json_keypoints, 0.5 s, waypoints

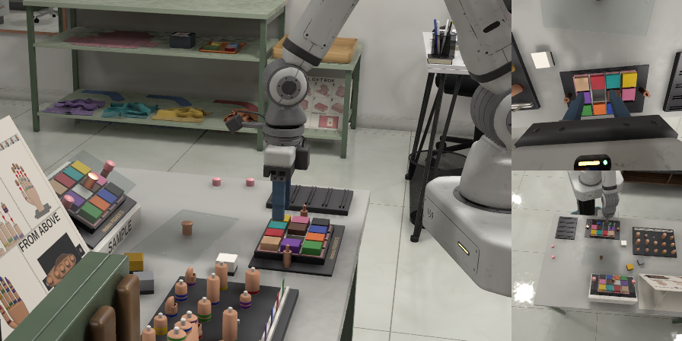R 458 -16 68, -1 0 -100, -35 -94 1, 46. Camera 744 1344 606, -16 -93 -32, -99 16 3
{"arm": {"points": [458.8, -15.2, 188.0, 469.6, 15.4, 67.8, 446.3, -46.7, 68.2]}}

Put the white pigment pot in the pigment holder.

{"arm": {"points": [557.2, 58.8, 170.7, 567.8, 90.4, 50.7, 545.3, 27.9, 50.7]}}
